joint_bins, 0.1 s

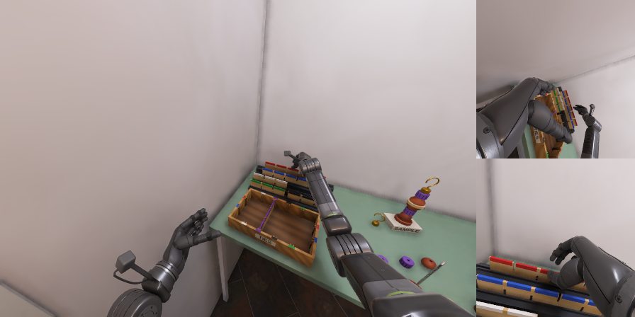R joints 41 31 2 67 1 -47 50, 666 -549 1029, 59 -4 -81, 52 -75 41, 20, tips 15 29 124, 24 64 126, 6 64 125, -10 40 66, -21 39 60. L joints -4 0 -24 130 25 -43 86, 393 -47 1098, 24 -96 13, -94 -20 27, 96, tips 15 12 123, 21 -106 124, 4 -106 125, -13 -107 122, -28 -104 102. Torso joints 371. Base. Camera 78 -31 1488, 82 -28 -50, -32 -95 0

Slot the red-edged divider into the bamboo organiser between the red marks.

130 127 128 124 124 131 131 52 128 128 128 128 128 128 128 128 128 128 128 128 128 128 128 128 128 128 128 128 128 128 255 128 128 128 128 128 128 128 128 128 128 128 128 128 128 128 128 128 128 128
